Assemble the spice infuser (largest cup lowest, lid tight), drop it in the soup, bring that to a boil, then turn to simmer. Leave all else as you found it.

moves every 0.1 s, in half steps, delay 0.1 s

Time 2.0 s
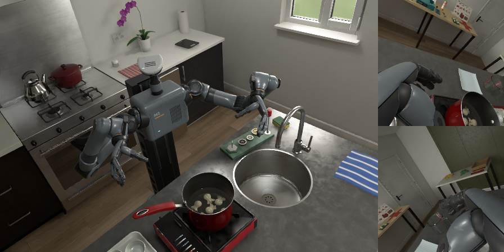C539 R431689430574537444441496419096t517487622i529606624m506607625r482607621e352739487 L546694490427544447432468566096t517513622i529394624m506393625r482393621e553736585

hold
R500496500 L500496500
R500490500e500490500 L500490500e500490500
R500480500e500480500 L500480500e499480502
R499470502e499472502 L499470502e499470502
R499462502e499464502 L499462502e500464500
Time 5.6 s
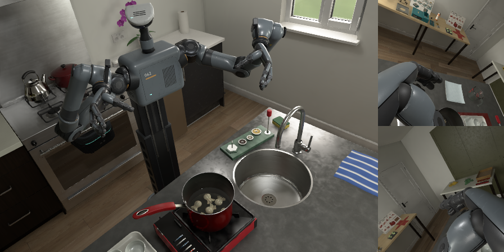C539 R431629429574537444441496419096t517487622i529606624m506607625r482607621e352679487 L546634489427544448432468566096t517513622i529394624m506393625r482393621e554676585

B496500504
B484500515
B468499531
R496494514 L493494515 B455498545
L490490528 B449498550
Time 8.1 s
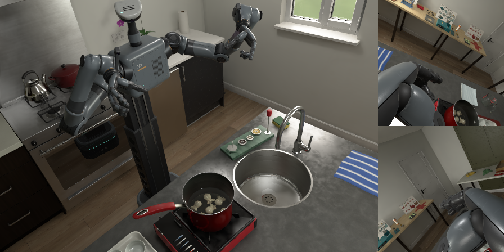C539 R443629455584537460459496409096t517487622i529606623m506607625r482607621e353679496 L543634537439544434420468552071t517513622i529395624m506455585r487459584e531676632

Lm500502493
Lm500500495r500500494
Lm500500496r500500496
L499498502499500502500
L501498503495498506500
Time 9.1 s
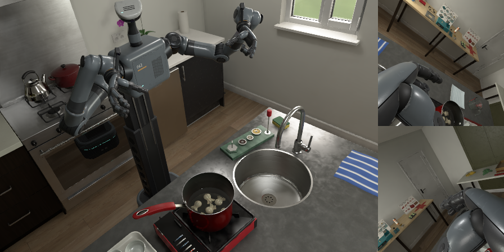C539 R443629455584537460459496409096t517487622i529606623m506607625r482607621e353679496 L543630540437522425425459552071t517513622i529395624m506456575r487460567e530679640

L506472531471488551500e489520554
L511466535469488559500e487518560
L516464542468488567500e483516567
L521462551466488577500e479514572
L529462557465490587500e475510576
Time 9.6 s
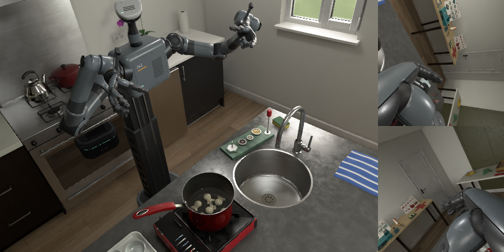C539 R443629455584537460459496409096t517487622i529606623m506607625r482607621e353679496 L547618550451465420450437559071t517513622i529395624m506456575r487460567e527684657

L540466562464490596500e472502577
L552476565465490603500e467496579
L564488563466492612500e465490579
L575506562464490620500e462484575
L585532560464488626500e461474572
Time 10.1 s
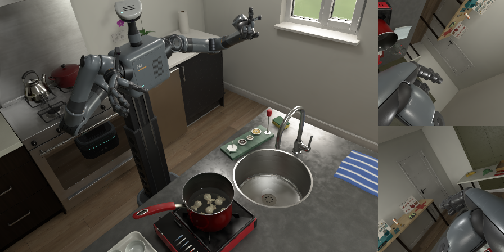C539 R443629456584537460459496409096t517487622i529606623m506607625r482607621e353679496 L565612568520424438512439578071t517513622i529395624m506456575r487460567e518681678

L590562558464484631500e461466568
L589596555464480635500e461458564
L583626555463472637500e465450554
L568664554467462638500e470446543
L545686562468452637500
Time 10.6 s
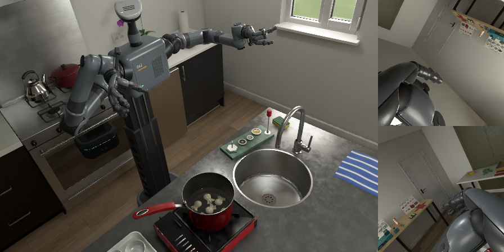C539 R443629456584537460459496409096t517487622i529606623m506607625r482607621e353679496 L591643584595490470531506595071t517513622i529395624m506456575r487460567e508669694

L515712570474442633500e476438529
L494712587478430624500e482442520
L496688612474414607500e488462512
L507652637472402588500e491494509
L510620645470396572500e492512508
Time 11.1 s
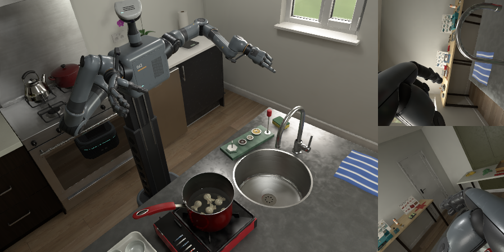C539 R442629455584537460459496409096t517487622i529606623m506607625r482607621e353679496 L592698612556581517444523579071t517513622i529395624m506456575r487460567e503660700

L501596634470396563500e494528504
L487576608465400559500e493546501
L474554563458414556500e495558496
L471530511453438551500e503570484
L474506469451462546500e506574476
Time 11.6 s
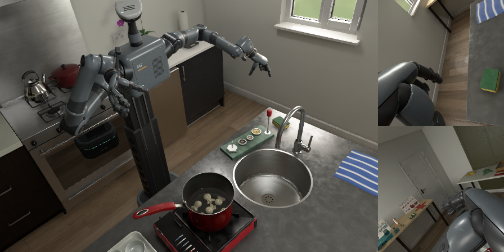C539 R443629456584537460459496409096t517487622i529606623m506607625r482607621e353679496 L587718635494600507401494512071t517513622i529395624m506456575r487460567e501669700

L478492446452478540500e511566470
L479490440458488536500e512556468
L479486445463492529500e510550467
L478484451469496526500e509542469
L479486458475500522500e508534473
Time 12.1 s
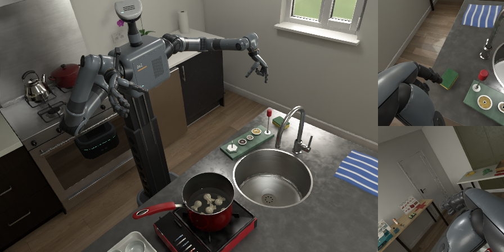C539 R443629455584537460459496409096t517487622i529606623m506607625r482607621e353679496 L579714619461585463408460506071t517513622i529395624m506456575r487460567e503688691

L484486467479502517500e507524479
L488490477486502511500e504516486
L495494487493500506500
hold
hold
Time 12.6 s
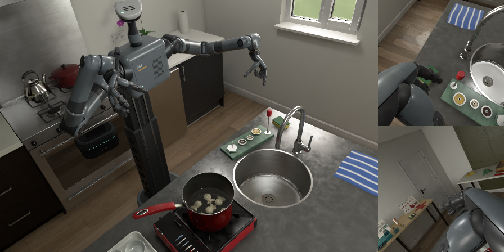C539 R443629455584537460459496409096t517487622i529606623m506607625r482607621e353679496 L576712613453576455413453511071t517513622i529395624m506456575r487460567e505692688

L497502501i500501501
L497514497500496496500t500494502i499511502
L498532490501490494500t500489502i499516502
L496556481505482489500t500488501i499513500
L494574473507476485500t500489500i500503499
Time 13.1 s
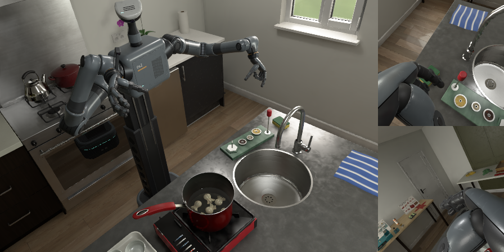C539 R443629456584537460459496409096t517487622i529606623m506607625r482607621e353679496 L575719611460579453410457504053t517503624i527410625m506456575r487460567e502695689

L493588471507472484500t500497500i500501500
L492592470506470481500i500501500
L490592467506470481500t500498500i500501500
L492592468506470481500
L492592468508470482500
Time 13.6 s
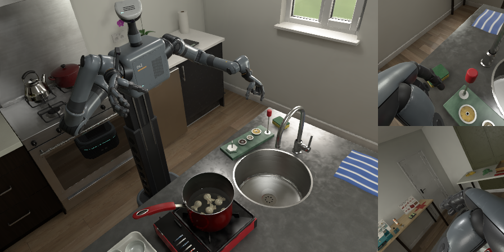C539 R443629456584537460459496409096t517487622i529606623m506607625r482607621e353679496 L575741603484586451407471479048t517498624i527411625m506456575r487460567e495703687

L492594468508470482500
L493594466506470481500
L493592466506470481500
L492584470507474484500
L493570473507478485500e483530449
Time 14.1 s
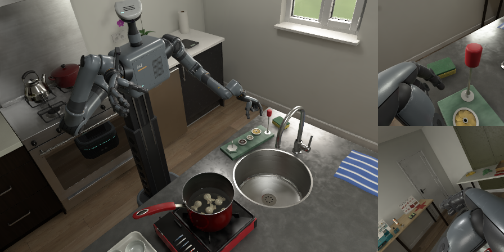C539 R443629455584537460459496409096t517487622i529606623m506607625r482607621e353679496 L573768594513589457414489451046t517496624i527411625m506456575r487460567e486720671

L497548483505484489500e491518465
L500526491501492492500
L499512497
L500504500500498500500
hold
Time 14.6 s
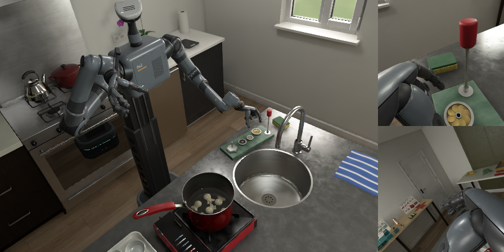C539 R443629456584537460459496409096t517487622i529606623m506607625r482607621e353679496 L573776591522589460417495444046t517496624i527411625m506456575r487460567e484723666

hold
L502514495t500499500i500502500
L505530489t500497500i500504500m500500499r500500499
L507540485t500499500i500502500m500500499
L509542484i500502500
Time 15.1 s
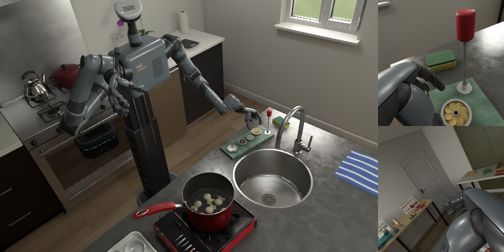C539 R443629455584537460459496409096t517487622i529606623m506607625r482607621e353679496 L574781589522589460417495444043t517495624i527414625m506456574r487460567e485724662

L508536486t500495500i500506500m500500498r500499498
L505526489t500501500i500501500m500500501r500499500
L502512495t500496500i500504500m500500499r500500499
Lt499500500i500497500m500500501r500500501
L499500502
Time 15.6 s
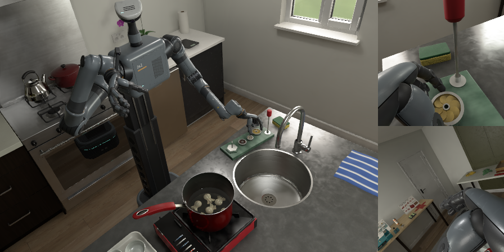C539 R443629455584537460459496409096t517487622i529606623m506607625r482607621e353679496 L576787586522589460417495444039t517492624i527417625m506456574r487460566e486724658

Li500503500r500500501
Lt500497500
Lt500497500i499505500
Li500503500
Lt500502500i500501500
Lt501498500i500505500m500500499r500500499
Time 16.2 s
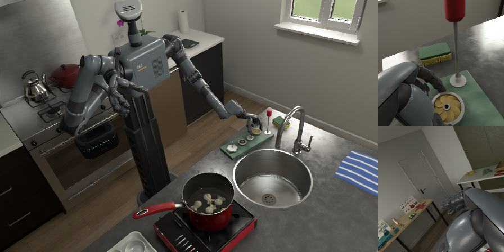C539 R443629455584537460459496409096t517487622i529606623m506607625r482607621e353679496 L575787587522589460417495444036t517491624i527420625m506456575r487460566e486724658

Lt501495500i500507500m500500497r500500497
hold
Lt500493500i499506499m500500497r500500497
Li499507499m500500497r500500497
Lm500500497r500500497
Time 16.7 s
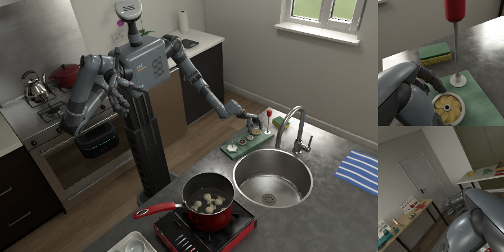C539 R443629455584537460459496409096t517487622i529606623m506607625r482607621e353679496 L575787587522589460417495444035t516491624i526422625m506456570r487460562e486724658

L500498500m500500497r500500497
L500486500
L500470500m500500497r500499498e505494513
L498448499
L491434496500502500500
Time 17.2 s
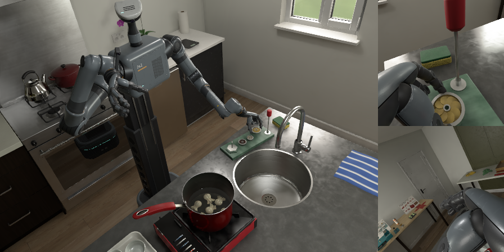C539 R443629455584537460459496409096t517487622i529606623m506607625r482607621e353679496 L575781587522589460417495444035t516491624i526422625m506456566r487459559e486724660

L462440483500510500500
L433456468500516500500e480500524
L415474460500520500500e474502524
L408486457500524500500e472502518
L408492457500524500500e471504516
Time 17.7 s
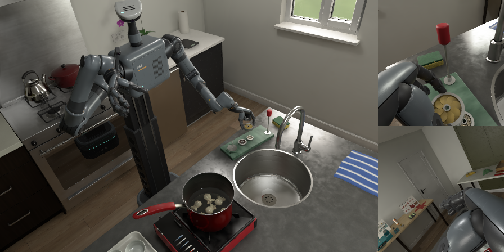C539 R443629455584537460459496409096t517487622i529606623m506607625r482607621e353679496 L557770578516589457410495457035t516491624i526422625m506456565r487459558e481724666

L409492457499522502500e475504511
L415492460499522502500e479504508
L422492463500520500500e482502505
L443496475500514500500e488502503
L467496485499508502500e493500501
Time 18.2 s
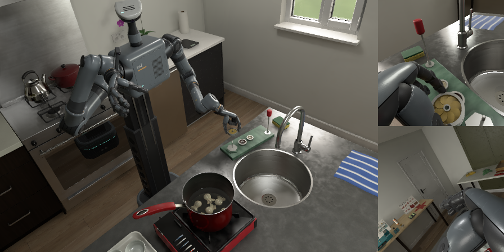C539 R442629455584537460459496409096t517487622i529606623m506607625r482607621e353679496 L536768569508589455404495474035t516491624i526422625m506456565r487459558e475725668

L485498493499504502500t502492499m500499500r500499499
hold
hold
hold
L503502484
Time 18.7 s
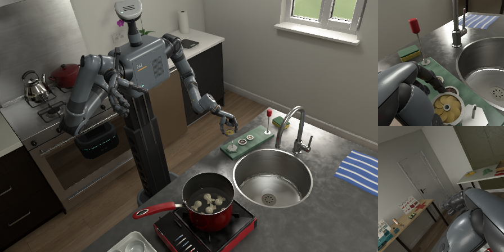C539 R443629455584537460459496409096t517487622i529606623m506607625r482607621e353679496 L534768568506589455403495476035t517491623i526422625m506455565r487458558e475725668

L507502466
L509502451
L510502448
L508502458
L505502474
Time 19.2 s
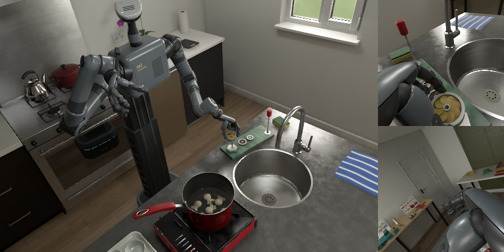C539 R443629455584537460459496409096t517487622i529606623m506607625r482607621e353679496 L536769556506589455403495476035t517491623i526422625m506455565r487458558e478727657

L502504490
L500506500
L499510502
L500512500
L500512500e505498502
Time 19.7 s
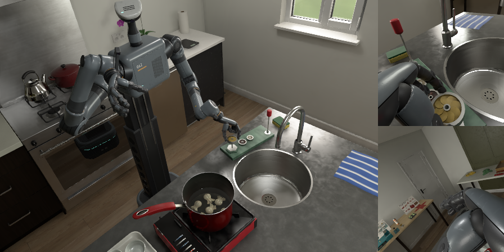C539 R442629456584537460459496409096t517487622i529606623m506607625r482607621e353679496 L536771555506589455403495475035t517491623i526422625m506455565r487458558e478727656

L500512500
L500508500
hold
hold
L500514500
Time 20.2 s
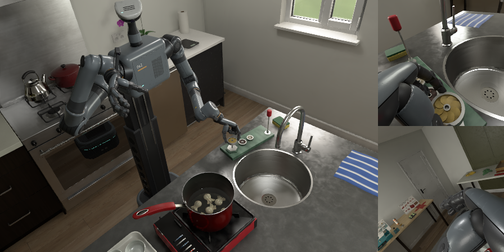C539 R443629455584537460459496409096t517487622i529606623m506607625r482607621e353679496 L536773555506589455403495476035t517491623i526422625m506455565r487458558e479727656

L500532500
L500540500
L499540502
L499534502
L500526500t501495500i500505499
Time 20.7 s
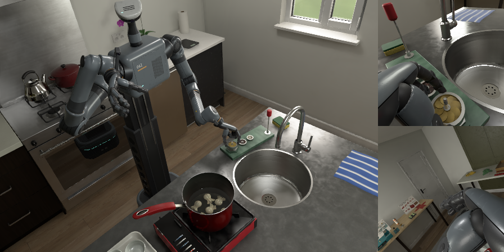C539 R443629455584537460459496409096t517487622i529606623m506607625r482607621e353679496 L536782555506589455403495475035t517491623i526422625m506455565r487458558e477728655

L500514500t500498500i500502500
Lt500501500i500499500
Lt500501500i500499500
Lt500502500i500498500
Lt500503500i500498500
Lt500505500i500493500m500500501r500501501
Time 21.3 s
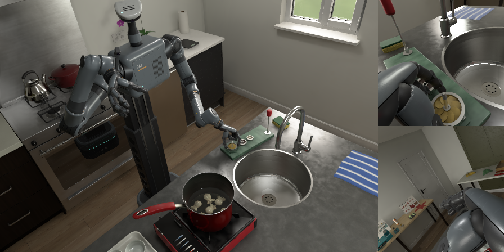C539 R443629455584537460459496409096t517487622i529606623m506607625r482607621e353679496 L536784555506589455403495475039t516493623i527420625m506455565r487458558e477728654

Lt500503500m500501505r500501505
Lt501500500m500500506r500501505
L500496500m500500506r500501506
L500480500t500499500m500500504r500501504
L500458500m500501503r500501503e509496510
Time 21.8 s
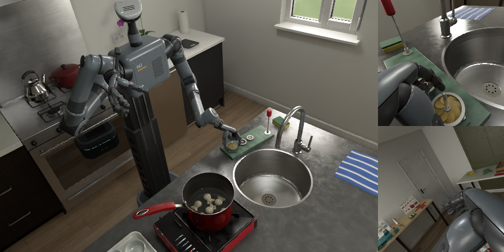C539 R443629455584537460459496409096t517487622i529606623m506607625r482607621e353679496 L536783555506589455403495475044t517495623i527414625m506456573r487460565e477728655

L500434500m500500502r500500502
L505422504500502500500t500497500i500502500
L527452527500508500500i500503500
L552494551500514500500t500493501i499507500m500500497r500500497e527478552
L564522563500518500500t500499500i500501500m500501500r500500501
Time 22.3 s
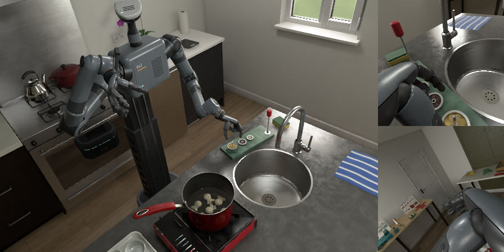C539 R442629455584537460459496409096t517487622i529606623m506607625r482607621e353679496 L540770559505589455402495479040t517493623i527416625m506456575r487460566e479726659

L562532563500518500500i500498500m500500501r500500501
L549528548500512500500t500502500
L530518531500508500500
L513508515
hold
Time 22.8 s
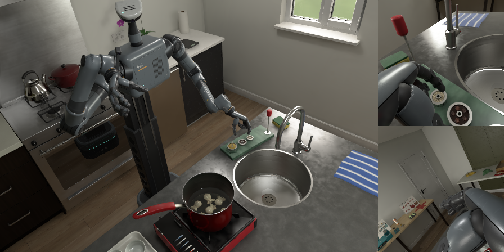C539 R443629456584537460459496409096t517487622i529606623m506607625r482607621e353679496 L552776571499589455401495492040t517492624i527415625m506456575r487460567e485720671

hold
hold
L499514493t500498500i500502500
L498530484t500497500i500504500m500500499r500500499
L499538478t500499500i500502500m500501500r500501500e505510474
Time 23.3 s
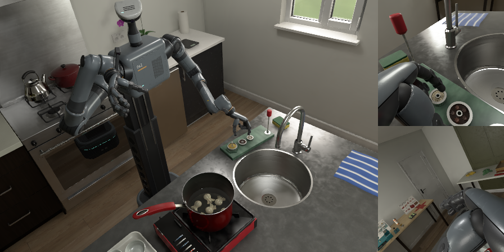C539 R443629456584537460459496409096t517487622i529606623m506607625r482607621e353679496 L552778570499589455401495491039t517491624i527416625m506456575r487460567e485721670

L498540475t500499500i500502500m500501500r500501500e506508472
L500534480t500495500i499505500m500500498r500500499e501508474
L499526487t500502500i500501500m500499500r500499500e498508479
Lt500497500i500504500m500499500r500499500e498504490
L498504499t500501500i500498500m500500501r500500501
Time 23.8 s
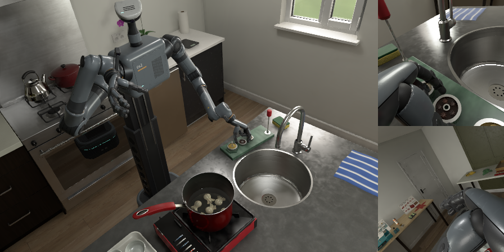C539 R443629455584537460459496409096t517487622i529606623m506607625r482607621e353679496 L552787565499589455401495491034t517489624i526421625m506456574r487460566e485723663

Lt500499500
Lt500498500i500503500
Lt500495500
Li500505500
Lt500496500i500503500
